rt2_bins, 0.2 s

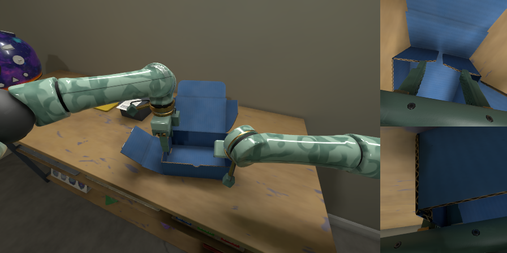R 561 -130 37, 60 -5 -80, 10 100 1, 10. L 572 75 85, 0 -1 -100, 100 -9 1, 58. Base. Head 0 40. Camera 206 0 454, 77 0 -64, 0 -100 0

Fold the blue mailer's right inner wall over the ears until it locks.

0 128 128 122 129 128 128 240 128 128 128 128 128 128 120 128 128 128 128 128
